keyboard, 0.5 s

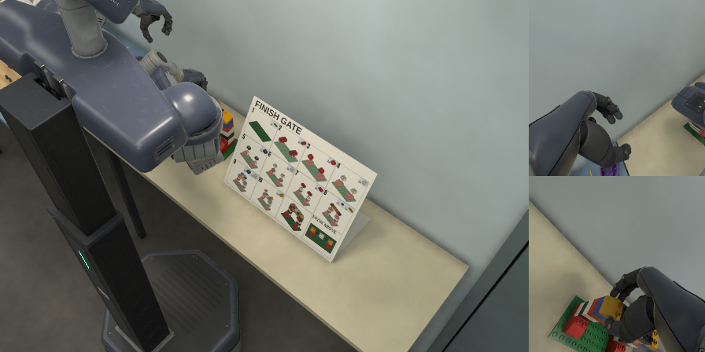R -228 1189 1201, 14 99 -10, 59 0 81, 32, tips 13 22 124, 24 69 125, 6 70 125, -10 43 56, -22 41 51. L -328 1018 1300, 0 100 0, -73 0 -68, 41, tips 15 -19 124, 24 -75 125, 6 -75 125, -10 -40 66, -21 -39 60. Base. Camera 1328, 0 80 60, 100 1 0

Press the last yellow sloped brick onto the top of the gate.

R> a3 r39 s5 i2 q2 j1 z30 thumb 2 -15 0 index 0 16 0 middle 0 16 0 ring 0 -2 5 little 0 -2 5 L> s1
